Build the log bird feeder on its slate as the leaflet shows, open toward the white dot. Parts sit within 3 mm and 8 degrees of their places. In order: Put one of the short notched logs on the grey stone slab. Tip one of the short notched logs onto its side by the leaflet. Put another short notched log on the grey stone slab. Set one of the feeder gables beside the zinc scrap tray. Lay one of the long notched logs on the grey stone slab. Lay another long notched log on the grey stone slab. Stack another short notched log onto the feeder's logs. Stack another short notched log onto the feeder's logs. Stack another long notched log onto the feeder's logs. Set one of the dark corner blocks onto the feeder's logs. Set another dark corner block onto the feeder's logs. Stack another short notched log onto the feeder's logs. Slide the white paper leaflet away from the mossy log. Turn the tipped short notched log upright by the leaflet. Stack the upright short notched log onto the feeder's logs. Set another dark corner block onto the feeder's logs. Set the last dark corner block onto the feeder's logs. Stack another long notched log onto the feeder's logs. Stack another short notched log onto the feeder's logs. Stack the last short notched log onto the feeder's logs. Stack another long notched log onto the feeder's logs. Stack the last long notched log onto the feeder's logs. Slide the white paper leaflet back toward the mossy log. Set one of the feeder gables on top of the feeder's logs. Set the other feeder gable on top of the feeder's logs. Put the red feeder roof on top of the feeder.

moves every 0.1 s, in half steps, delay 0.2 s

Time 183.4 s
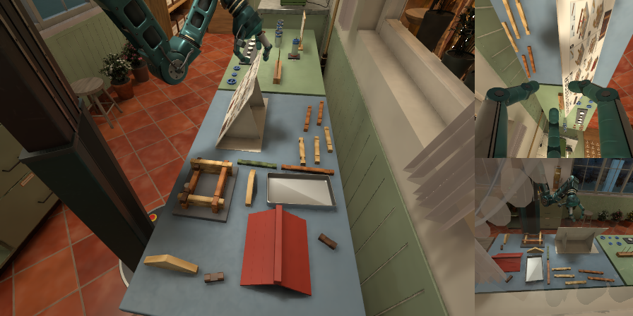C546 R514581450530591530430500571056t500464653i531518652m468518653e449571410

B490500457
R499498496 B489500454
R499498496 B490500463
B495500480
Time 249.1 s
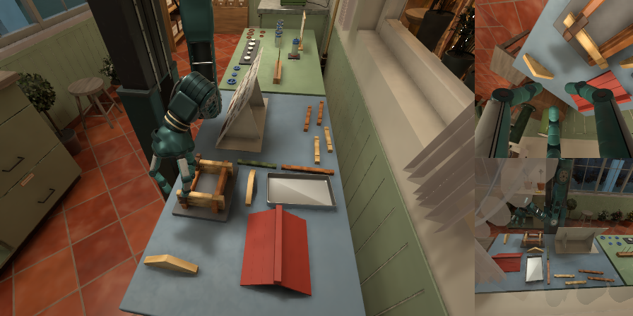C546 R458619339502591458600500504044t500470653i526515652m474515652e472606417

hold
hold
hold
R502500499
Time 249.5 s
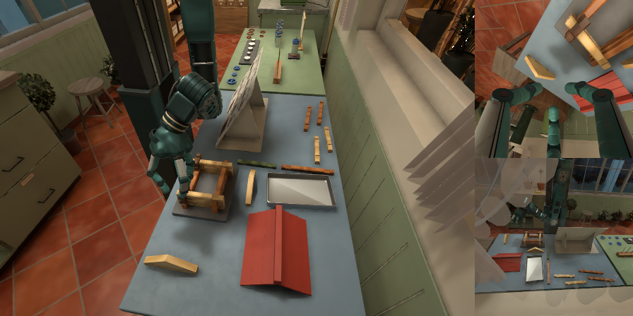C546 R457619339502591458600500504044t500470653i526515652m474515652e472606417

hold
hold
hold
R515504508501496502500 B500500500
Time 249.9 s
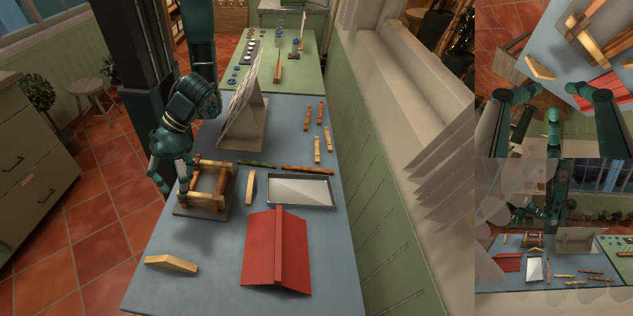C546 R458619339502591458600500504044t500470653i526515652m474515652e472606417

R531512518501492502500
R554520530504486499500
R571526540509478495500
R587532547515470487500
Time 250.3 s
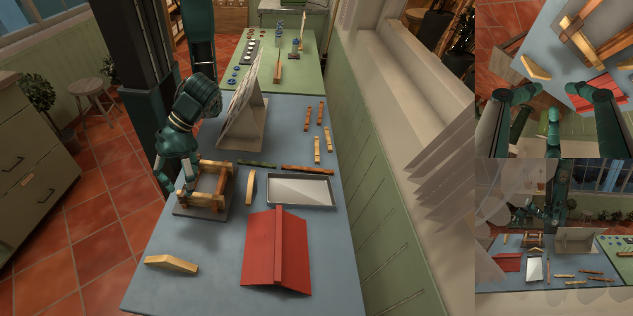C546 R464621342504591459600500509044t500470653i526515652m474515652e473606421

R597536552522462479500
R601538551525456471500
R602538552528452465500
R603536554534450463500
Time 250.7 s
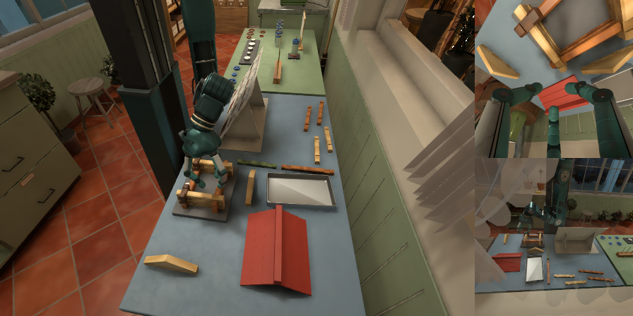C546 R484628353524594476593485533044t500470653i526515652m474515652e472606427

R603532554539446459500
R601530554542444459500
R601528554543442461500
R599526555547440465500
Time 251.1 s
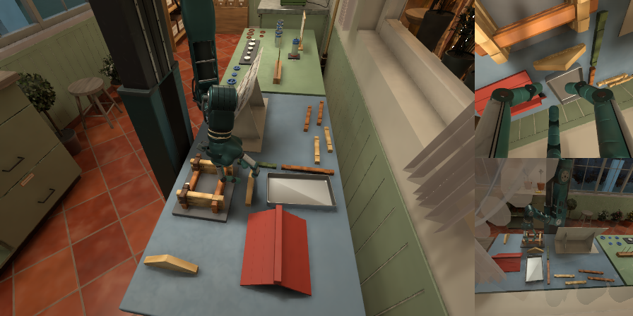C546 R506635366551585515567450555044t500470653i526515652m474515652e473606425

R597524559548438470500
R598522563546436477500
R599520568543436482500
R600518575539434490500
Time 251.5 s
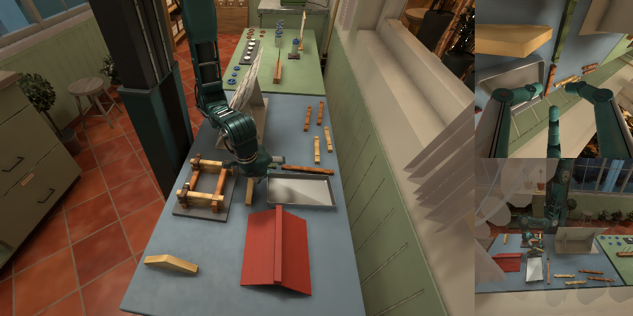C546 R527640380548561563528421554044t500470653i526515652m474515652e478605413

R599516579531434497500
R598514585521434503500
R596512589509436508500
R592510593496436508500
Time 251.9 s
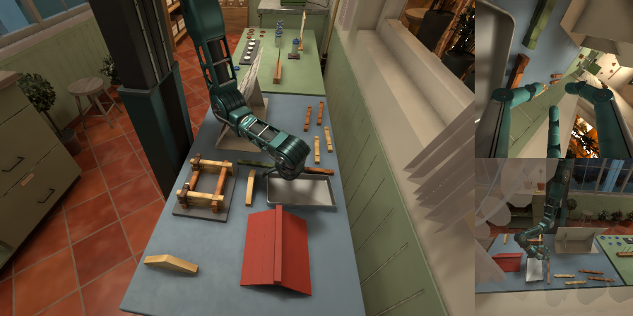C546 R546643398511541591503409541044t500470653i526515652m474515652e495599401

R587508596487438506500
R585506601477440501500
R581506604468442496500
R578508607461444488500
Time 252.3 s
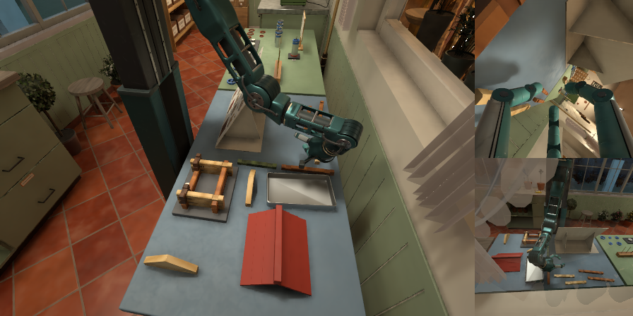C546 R563646418468546582487412545044t500470653i526515652m474515652e521588405

R574508608458448481500
R568508610455450472500
R565510613455452462500
R559512615457454453500
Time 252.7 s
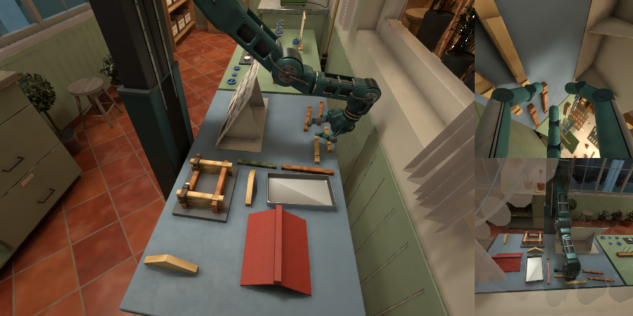C546 R578648440449572547457431558044t500470653i526515652m474515652e536577425

R554512617462456446500
R546514619469458442500
R537514615476462441500
R523514604486468449500
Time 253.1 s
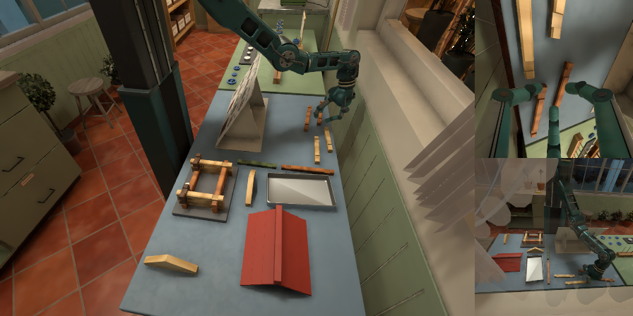C546 R590651464471595509419470551044t500470653i526515652m474515652e531579446

R513510586493472461500
R504508560499480477500
R497506537501488489500
R497502515
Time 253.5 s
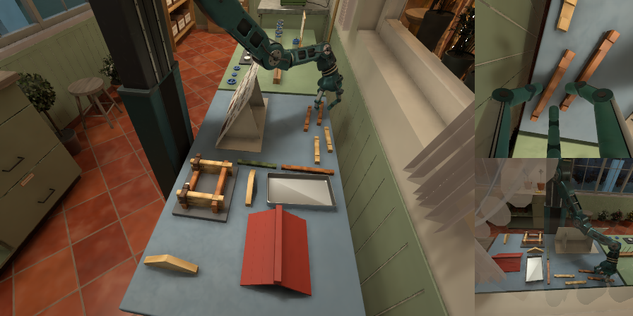C546 R594654482498600499406499534044t500470653i526515652m474515652e523583456

R500500506
R500500500
hold
hold
hold
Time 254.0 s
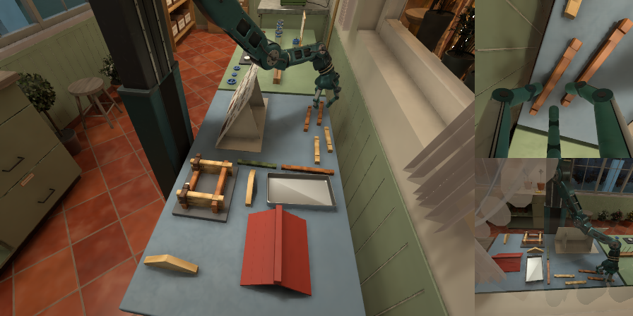C546 R594654484500600499405500532044t500470653i526515652m474515652e522584457

hold
R500518497503500500500t500501500i499500500m501499500
R500536494t500505498i495497498m505497498
R500540494t500502500i499499500m502499500
R502534499t500502500i498499500m502499500
R500526500t500503499i497498499m503498499
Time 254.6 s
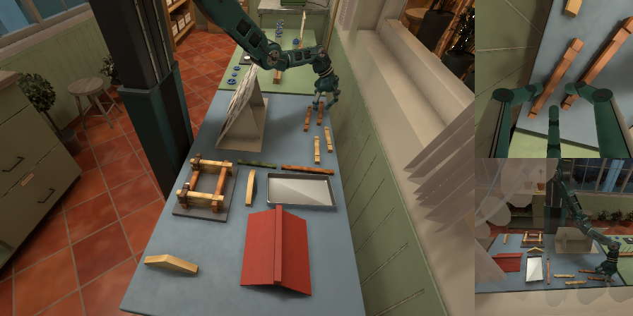C546 R594659483500600501405500532039t500472652i524514651m476514651e523582457

R498516501t500503501i497498501m503498501
Rt500503501
R500502500t500503501i498499501m502499501
Rt500505500i496498500m504497500
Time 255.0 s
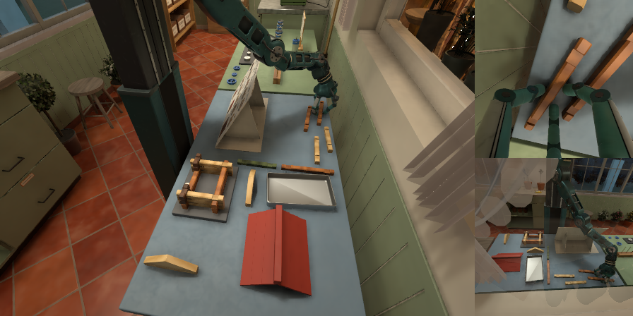C546 R594664483500600501405500532033t500475652i521512652m479512652e525581458

Rt500506500i495497500m505497500
Rt500503500m505497500
Rt500500499i495497500m500500499
Ri494497499
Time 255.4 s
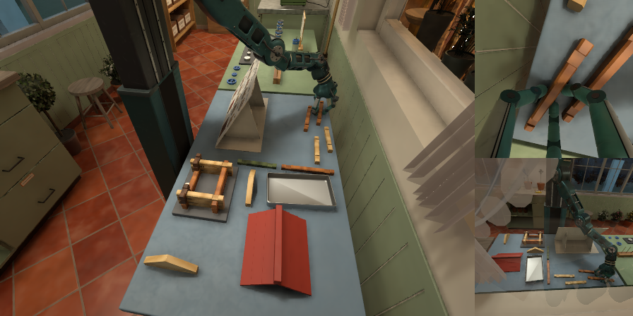C546 R594664483500600501405500532026t500479653i519511653m482511653e525580458

Ri494496499
Rt500503499i497498499m502499500
Rt500507498i495497497m506496498
hold
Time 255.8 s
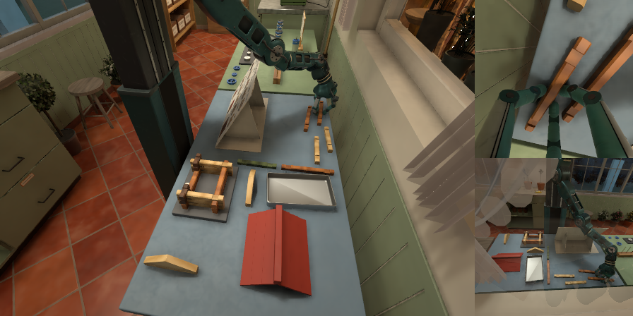C546 R594664483500600501405500532024t500477653i515508653m482511652e525580458

hold
Rm502498499
R500492500i497497498e501492502
R500480500e501478502
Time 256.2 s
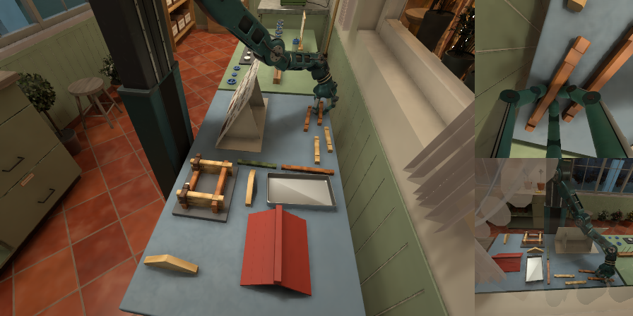C546 R594664483500600501405500532020t500478653i513508652m485509651e525580458

R500464500i498497498m501498499e501464502
R500454500i498497498m501498499e497460500
R499444498i498497499m501498499e492466496
R499448498i498497499m501497499e495464497
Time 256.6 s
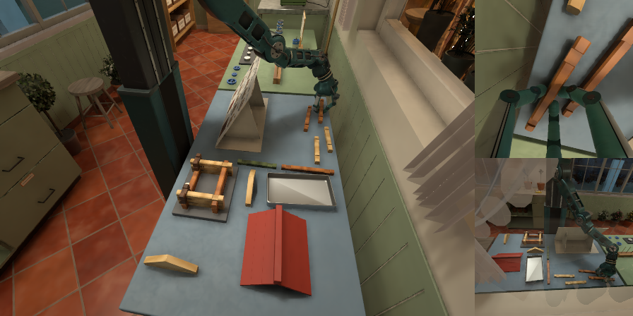C546 R594658484500600501405500532021t500478653i513508652m485509651e525574458

R499452498i498496499m501497499e497460500
R500456500i498496499m501497499e501454502
R500456500i498496499m501497499e501454502
R500458500i499496499m501497500e501454502
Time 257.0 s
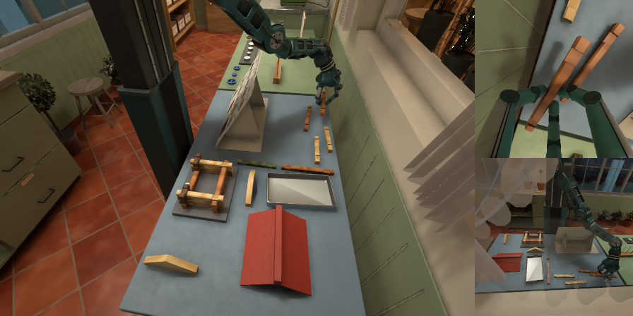C546 R594647483500600501405500532021t500478653i514508652m485509651e524566457

R500456500i499496498m501497499e501456502
R500456500i499496498m501497499e500456500
R500456500t500507497i499496499m501497499e500456500
R500460500i499496499m500497499e503454503
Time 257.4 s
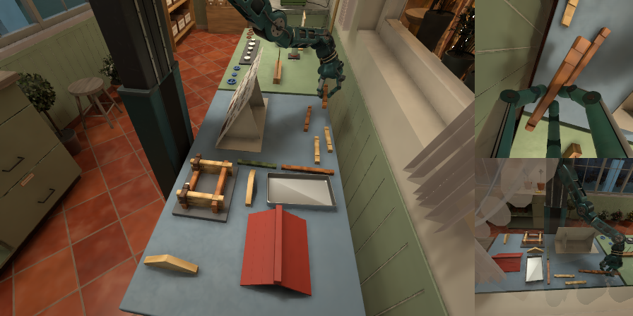C546 R594638483500600501405500532021t500478653i514508652m485509651e524557457

R500470500i499496499m500496499e507448505
R500482500i498496499m500496499e507464505
Ri498496499m500496499e503486503
Ri498496499m500496499
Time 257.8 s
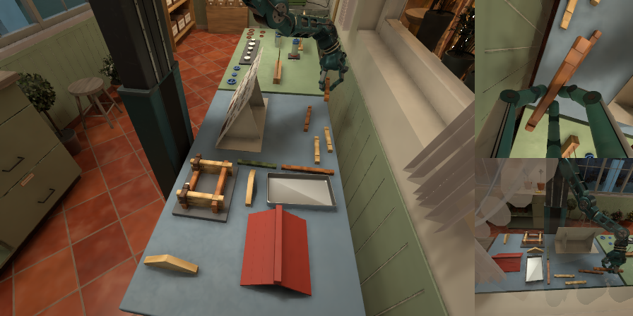C546 R594631483500600501405500532021t500478653i514508652m485509651e525547458

Ri499496499m500496500
Ri499496499m500496500
Ri499496499m500496500
R494500492500504500500i499496499m501496499
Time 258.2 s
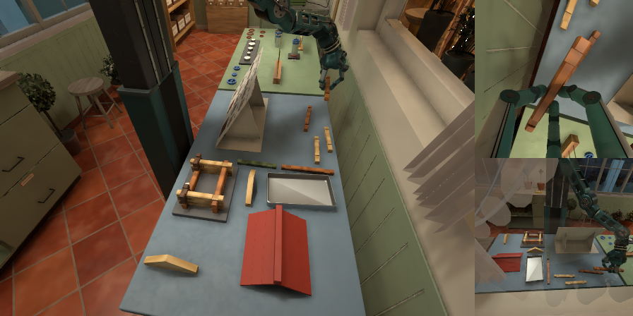C546 R594631483500600501405500532021t500478653i514508652m485509652e525547458

R484504482500508500500i499496499m501496499
R468508462500518503500i499496499m501496499
R451510439502530506500i498496499m500496499
R434512419506542510500i498496499m500496499
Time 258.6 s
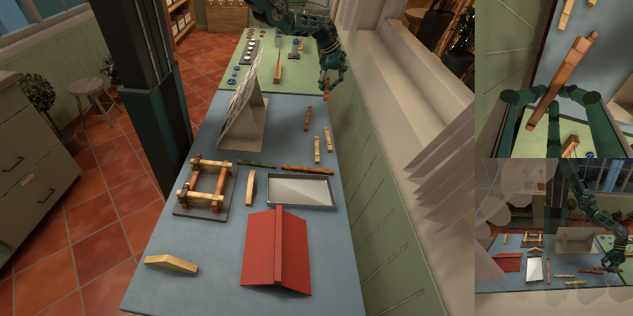C546 R592631481500600501407500536021t500478653i514508652m485509652e521552454

R424510407509552513500i498496499m500496499
R418506404510560515500i499496498m500496499
R414506402510564518500i499496498m500496499
R416506404511568517500i499496498m500496499
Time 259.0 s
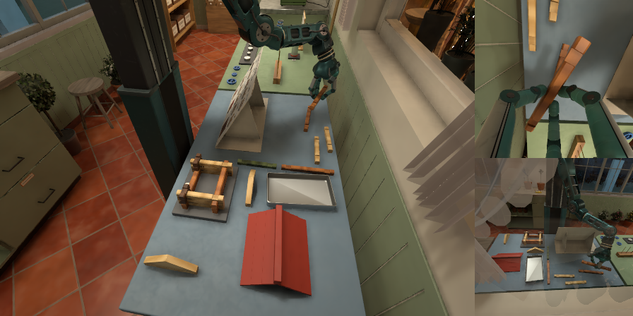C546 R578633464494600507423491564021t500478653i514508653m485509652e507564442

R416504404510572515500i499496499m500496499
R413504404510574512500i499496499m500496499
R411504405509576511500i499496499m500496499
R411504405508580509500i498496499m500496499
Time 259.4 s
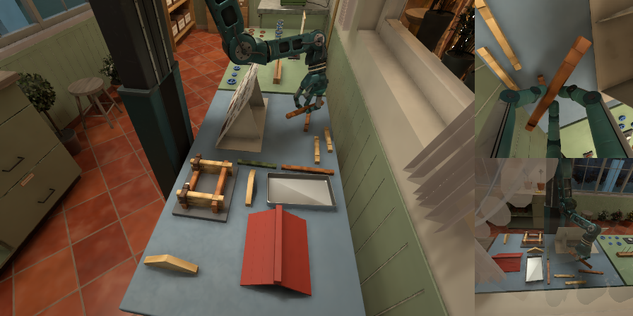C546 R560634444490598520465478591021t500478653i514508652m485509651e493570431

R411502405506582508500i498496499m500496499
R410502406504582507500i498496499m500496499
R411502408501582507500i499496499m500496500
R408502407498582507500i499496499m500496500
